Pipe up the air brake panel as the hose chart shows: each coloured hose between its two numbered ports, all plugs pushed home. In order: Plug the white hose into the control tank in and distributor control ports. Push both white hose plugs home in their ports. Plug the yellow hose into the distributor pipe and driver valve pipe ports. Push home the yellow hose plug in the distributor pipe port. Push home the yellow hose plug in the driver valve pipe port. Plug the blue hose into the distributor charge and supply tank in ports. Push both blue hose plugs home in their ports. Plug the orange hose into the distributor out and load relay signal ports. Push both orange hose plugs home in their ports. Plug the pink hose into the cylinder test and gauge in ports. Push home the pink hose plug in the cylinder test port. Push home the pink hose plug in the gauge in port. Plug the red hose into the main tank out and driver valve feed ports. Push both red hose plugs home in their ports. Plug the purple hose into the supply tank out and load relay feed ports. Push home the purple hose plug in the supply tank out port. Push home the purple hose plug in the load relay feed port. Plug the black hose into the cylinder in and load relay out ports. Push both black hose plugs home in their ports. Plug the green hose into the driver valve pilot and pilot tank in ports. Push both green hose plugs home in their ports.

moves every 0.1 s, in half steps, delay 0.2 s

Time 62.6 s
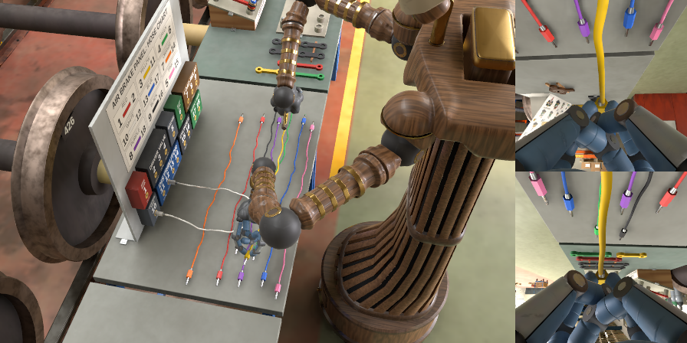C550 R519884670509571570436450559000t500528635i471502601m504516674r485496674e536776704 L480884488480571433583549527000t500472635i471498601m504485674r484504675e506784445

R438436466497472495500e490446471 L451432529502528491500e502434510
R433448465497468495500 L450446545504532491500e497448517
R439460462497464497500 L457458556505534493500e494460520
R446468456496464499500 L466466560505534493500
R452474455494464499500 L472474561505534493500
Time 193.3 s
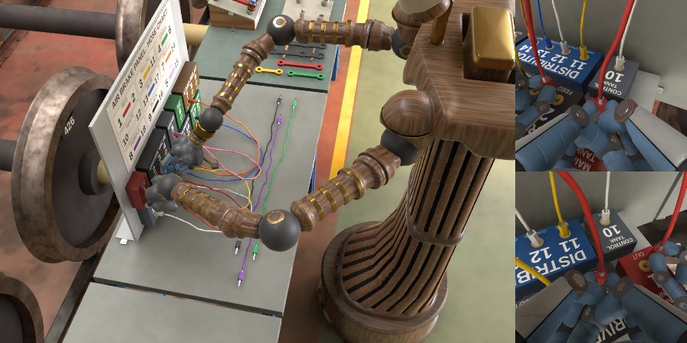C550 R405873561440575473434434463000t500528635i471502600m504516673r485495674e511785656 L401873537470582549550557434000t500472634i471498601m504485674r485505674e506788445

R485498507498500502500 L485496505
R487498505 L487496505
R485498507 L485496505
R488498509 L486498503
R490498510 L488498502
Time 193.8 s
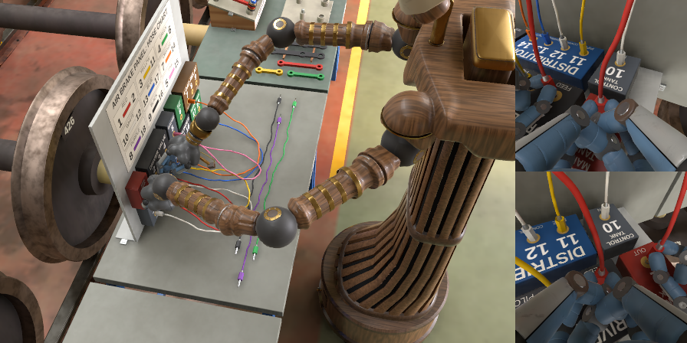C550 R401873562439575473435434463000t500528634i471502601m505515672r486494673e511787655 L397873538471582549550557434000t500472635i471498600m505486673r487507672e503789448

R491496508 L495496503
R493496504 L497494503
Re497498484 L497494505
R498498502 L497498505
R498500502
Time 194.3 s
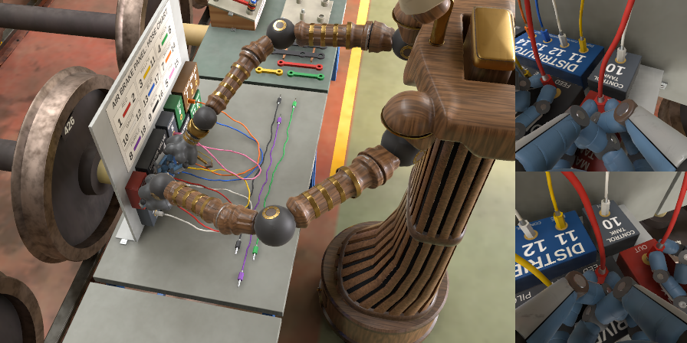C550 R399873562440575473435434463000t500528634i471502601m506514672r488492672e511787654 L395873538471582549550557434000t500472634i470498601m506487672r488507672e502790450

R499502504 L498500502501498504500
R501500504 L500500502502498510500
R503498503500500502500 L502500502504500518500
R506498501 L506500499505500522500
R509498502500502502500 L510498500505500522500
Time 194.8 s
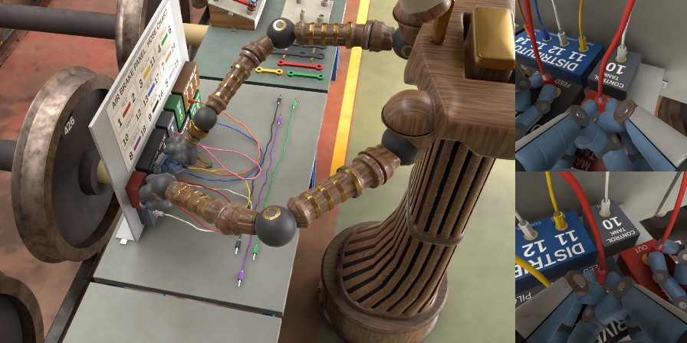C550 R399873562439575473435434463000t500528634i471502601m505514672r488493672e511786654 L395873538468581549548559435000t500472634i471498601m506487672r488508672e503790449

R509498502500502502500 L510498500503500514500e510504488
hold
hold
hold
hold
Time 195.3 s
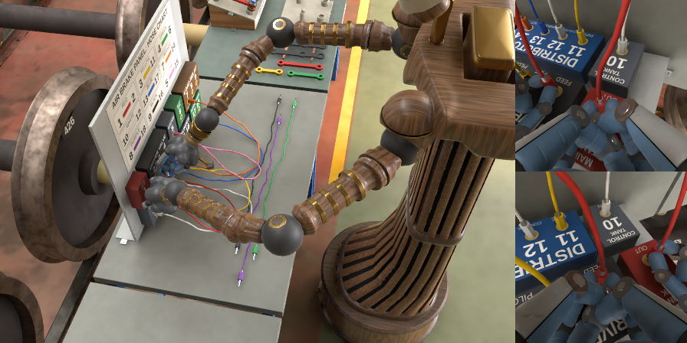C550 R400873562438574474436433463000t500528635i471502600m504516673r486494673e511786655 L396873538458574552540566437000t500472635i471498600m504486673r487507672e507790443

hold
R504496501 L504496501
R506496501
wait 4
Lt500494488m499493500r493498500
Lt500494488m498493500r493497500
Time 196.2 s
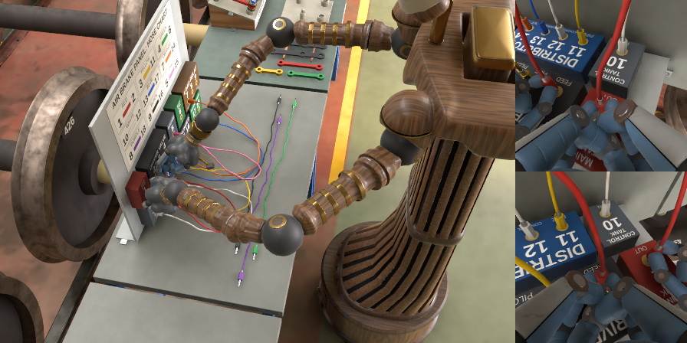C550 R400873562438574474436433463000t500528634i471502601m503516674r485495673e511786655 L396873538458574552540566437000t500472634i471498601m504485674r487507673e508790443

L504494501m498493500r493496500
L505496503m499493500r493496500
Lm499492503r491498503
Lm499497504r496498504
Lm499502502r502499502
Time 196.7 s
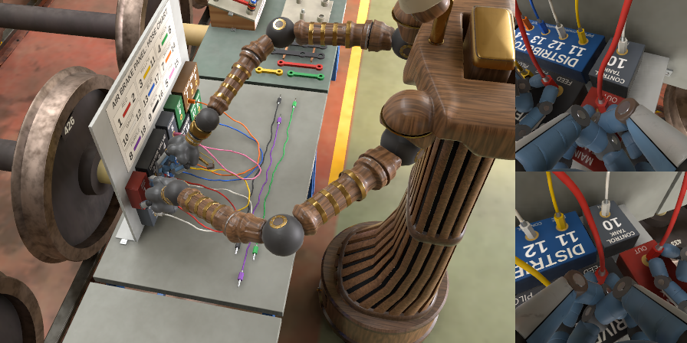C550 R400873562438574474436433463000t500528635i471502600m503516674r485495673e511786655 L396873538457574552540567437000t500473636i471499600m502476673r478502672e508790443

Lm499503501r504499501
Lt500493487m499501502r502499502
hold
Lr500498502
Lr500498502
Lr500498502
Lr500498502
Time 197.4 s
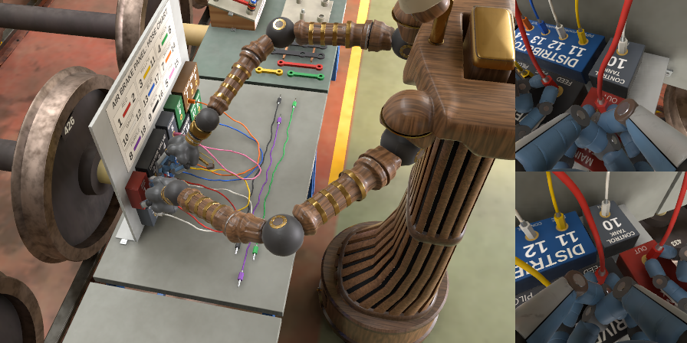C550 R400873562438574474436433463000t500528635i471502600m503516674r485495673e511786655 L396873538457574552540567437000t500472635i471498600m500475679r476500678e508790443

Lr499499500
L503498503r499500499
Lt500493486r498501498
Lr498501498
hold
Lr501500500
Rm500507500r493500500 L502496502r501500501
Rt500506489m499507500r493502500
Rm498507500r493503500
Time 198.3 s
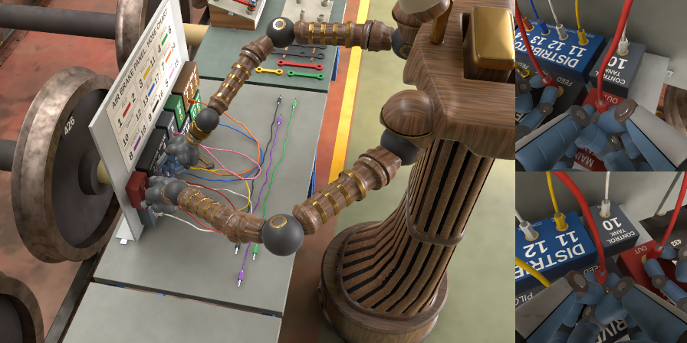C550 R400873562438574474436433463000t500528634i471502601m503516674r485495673e511786655 L396873538457574552540567437000t500472635i471498600m500475679r474500678e508790443

Rm499507500r493504500 Lr501500500
Rm499506502r492502502
Rm499501503r496501504
Rt500506487m499496502r503501502 Lr501499500
Rm499496501 Lr502499501
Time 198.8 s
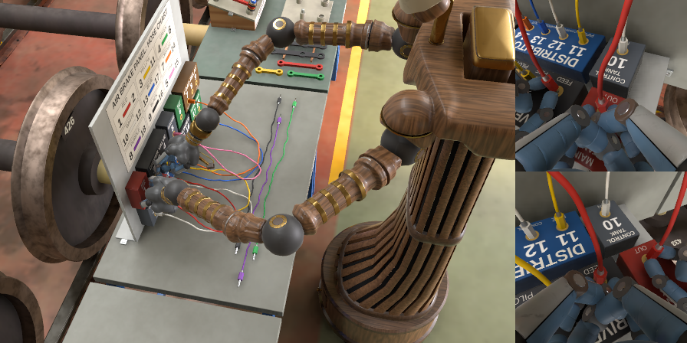C550 R401873562438574474436433463000t500528635i471502601m502526674r475499673e511786655 L396873538457574552540567437000t500472634i471498600m500475679r475500679e508790443

Rm499499502r502501502
Rt500507486 Lr502499500
Rm500501502 Lr502499499
Rr499500501 Lr501500498
Lr500500498
R506498501 L507498503r498500498
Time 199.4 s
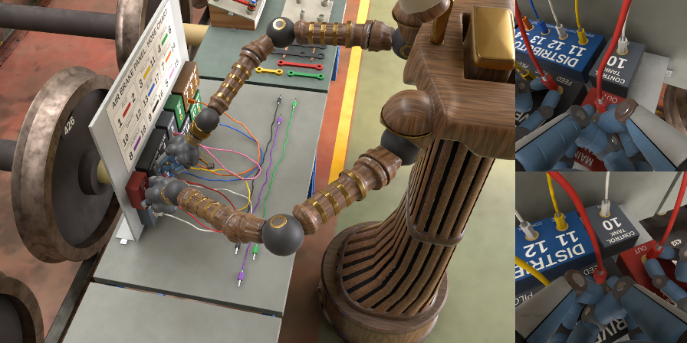C550 R401873562438574474436433463000t500528634i471502600m500525678r475500678e511786655 L396873538457574552540567437000t500472636i471499600m500475679r476500679e508790443

R522498497500504500500 L522500499500492502500
R540498496500506500500 L536500496500484502500r499499500
R543498493500506500500 L538498496502484500500r500500501
R534500495500506500500e499502496 L532500497502486500500r501500501e502472498
R518502498500504500500e498502492 L518502500
Re498504492
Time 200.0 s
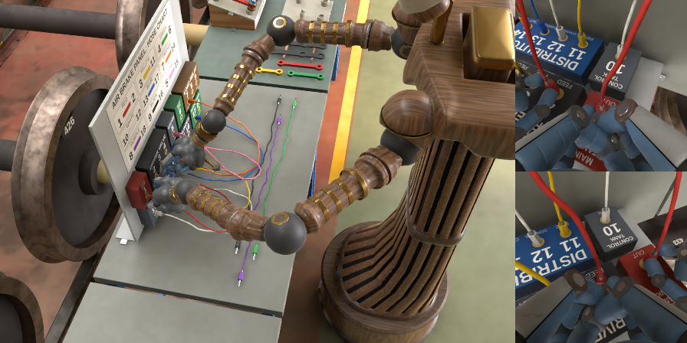C550 R407873561437574476434433465000t500528636i471502600m500525679r475500678e512786657 L402874537453574548545567441000t500472635i471498600m500475679r474500678e510783440

hold
hold
Lm500507500r507500500
Lm500508499
Lm500509498r507500500
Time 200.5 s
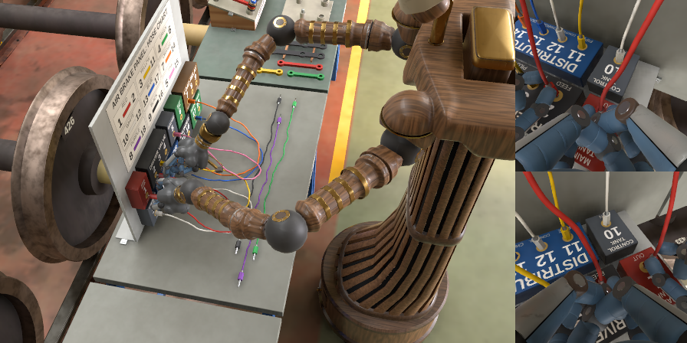C550 R408874561437574477434433467000t500528634i471502600m500525679r475500678e512786657 L403874537451574547547567443000t500472636i471499600m500475679r475500678e510781440

Lm500511496r507500499
Lm500511496r507500499
Lm500511495r507500499
Lm500512495r507500499
Lm499512494r505500499
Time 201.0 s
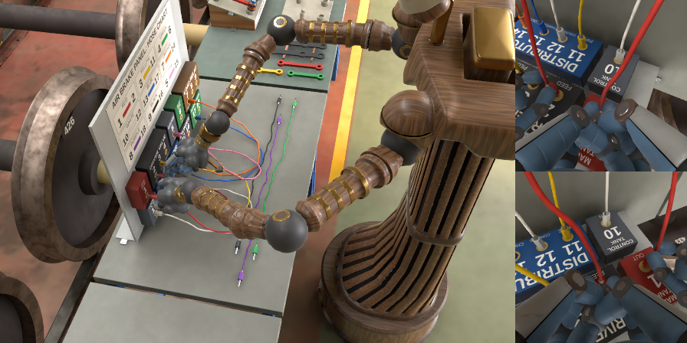C550 R409874561437574477434433467000t500528636i471501600m500525679r475500678e512786657 L403874537451574547547567443000t500472634i471498600m500484677r484500679e510781440

Lr505500499
L505498503m499513493
Lr504500499
Lt500493487
hold
Rm500493500r507500500
Rm500492499
Rm500491498r507500500 Lt500493488
Rm500489496r507500499
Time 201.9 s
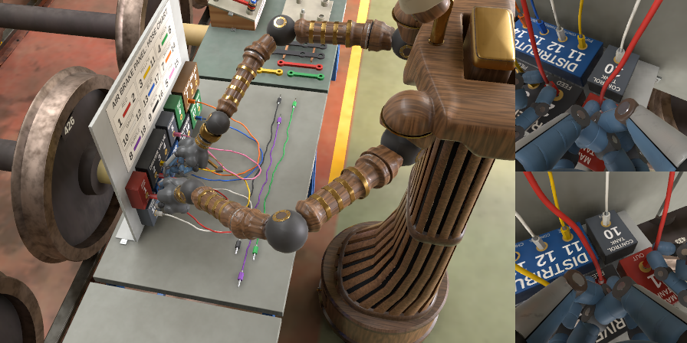C550 R409874561437574477434433467000t500528636i471501600m500524679r476500679e512786657 L403874537451574547547568443000t500473634i470499600m501486678r486500681e510781439

Rm500489496r507500499
Rm500489495r507500499 Lt500493487
Rm500488495r507500499
Rr505500500 Lt500493487
Rm499488494
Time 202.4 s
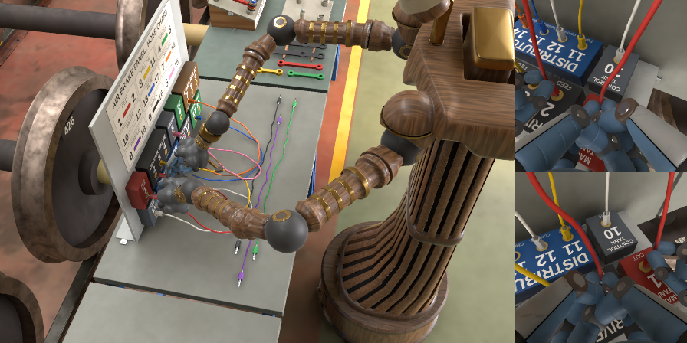C550 R409874561437574477434433467000t500528634i471502600m501515677r485500679e512786657 L403874537451574547547568443000t500473634i471499601m501486677r486500681e510781439

Rm499487493 Lt500493487
hold
hold
R497498503 L497498505t500493488
R489498504t500507487 L489496504m499512494
R485496507 L485496505
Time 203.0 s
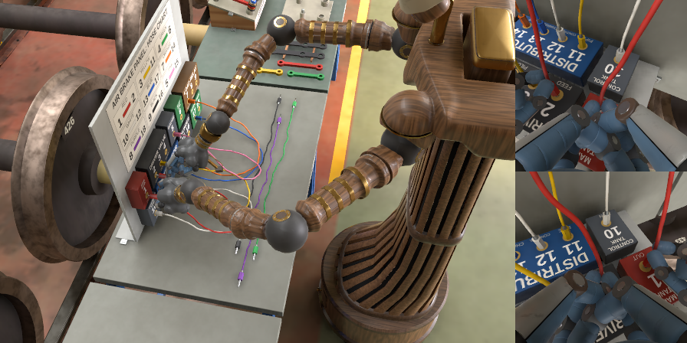C550 R408874561437574477434433467000t500527634i471501601m501514677r487499680e512785657 L403874537451574547547568443000t500473634i471499600m501486677r486500681e510781439

R482496510t500507487m498488494 L483496506m498512494r504498498
R480496510r500506500 L480496504m496512494r504495498
R480498510t500507488r497511501 L478496503t500493486r502490499
R480498512r494511503 L478496503t500493487m494511495r499489501
R479500515r490511505e498500488 L476498503t500493486r495489503e487508517
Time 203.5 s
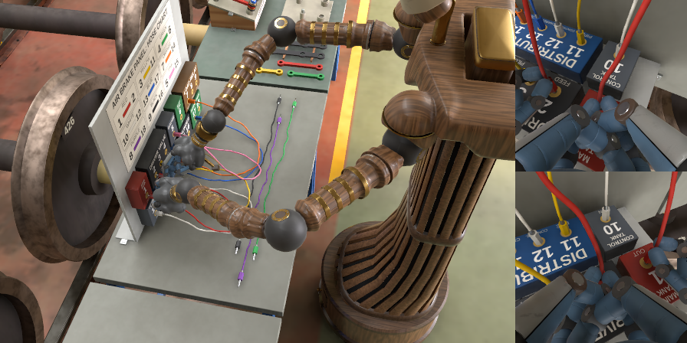C550 R405873562437574476434433466000t500527633i471501600m503512676r494494677e511786656 L400873537452574547547567443000t500473633i471499601m504489675r493505677e509782441

R477498515t500507487r486511507 L477496505t500493487r491489505
R476496511t500507487r487511506 L477494505t500492488r488489506
R475496509 L479496507
R481500506r500508501 L483498508t500493486r497489501
R487500507t500507488r501511500 L489498506t500493487r497489502
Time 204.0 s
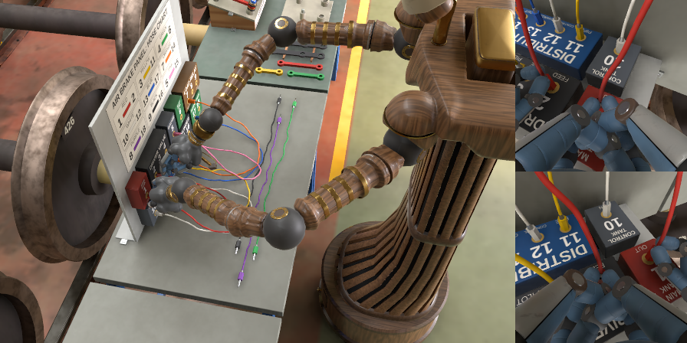C550 R402872563437574476434433466000t500527632i471501601m504511675r490494679e511786655 L397873537452574547547567443000t500474632i471499601m506490675r491506678e507783443

R491502508t500508489r501511501 L493500504t500493487r496489503
R503504503t500508488 L503502503r495489504
R510504500t500507486r499511501 L513502501t500492489r494489504
R510502500t500507487r499511501 L511502502t500492489r495489502
L505500503
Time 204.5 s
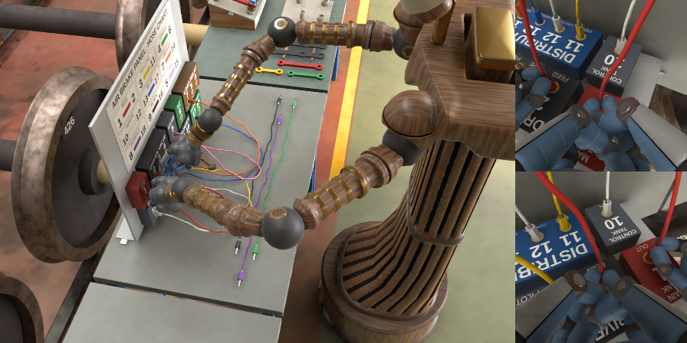C550 R403873563437574477434433466000t500527633i471502601m504512676r490496680e511786654 L397873538451574547547567443000t500473633i471499600m504488676r489504680e507783443

R502500502
hold
Lt500494487m500493500r493500501
hold
Lt500493488m501493501r493501501
Lt500493488m500493500r493500500
